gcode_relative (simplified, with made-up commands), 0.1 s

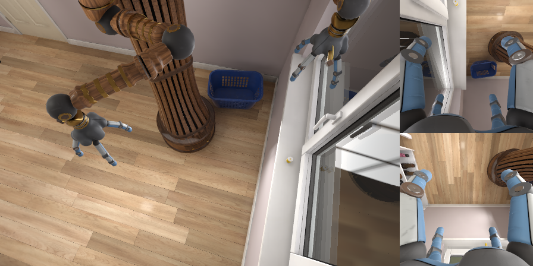R 519 -497 412, 0 0 -100, 0 100 0, 195, tips 0 -110 179, 109 0 179, 0 109 179, -109 0 179. L 696 422 479, 0 0 -100, 0 -100 0, 195, tips 0 110 179, 110 0 179, 0 -110 179, -110 0 179. Camera 1035 -262 1247, -38 14 -91, 48 87 -6

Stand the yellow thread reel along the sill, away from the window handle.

T2 G91 G1 X0.4 Y-4.5 Z-4.5 A0.4 B0.1 C-1.0 S194.2
T2 M100 (thumb) 0.0 -5.0 0.0
T2 M100 (index) -5.0 0.0 0.0
T2 M100 (middle) 0.0 5.0 0.0
T2 M100 (ring) 5.0 0.0 0.0
